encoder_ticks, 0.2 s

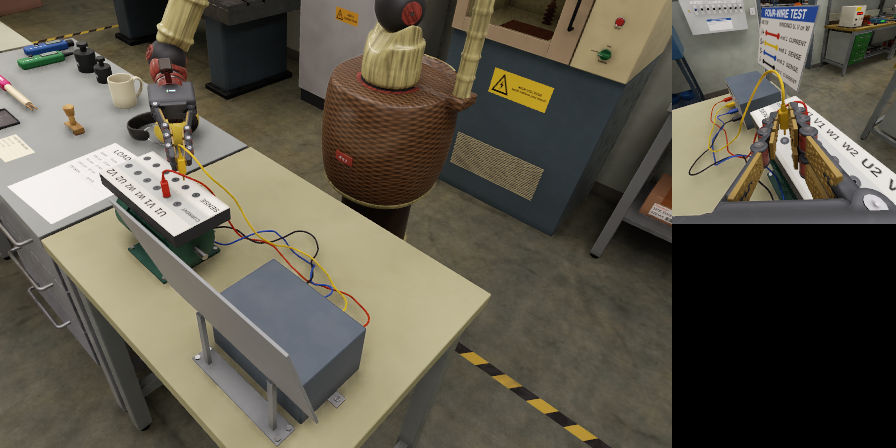R joints 26 36 22 94 85 71 28, 682 -30 234, 48 81 -33, 86 -51 1, 13. Torso joints 334. Camera 1095 699 757, -60 -47 -65, -67 74 7
2349,2463,2298,3120,3012,2859,2369,13,334

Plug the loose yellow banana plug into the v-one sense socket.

2349,2465,2301,3120,3015,2857,2365,0,334
